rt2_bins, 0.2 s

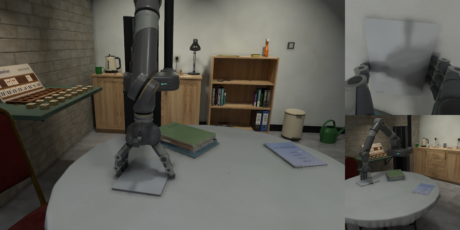R 623 -53 20, -1 -1 -100, -38 -93 1, 151, tips 0 -96 174, 30 79 178, 0 79 178, -30 78 178. Base. Camera 1353 -110 434, -94 20 -29, 20 98 2

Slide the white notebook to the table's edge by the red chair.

0 114 95 128 128 128 124 27 128 128 128 128 128 128 128 128 128 128 128 128 128 128 128
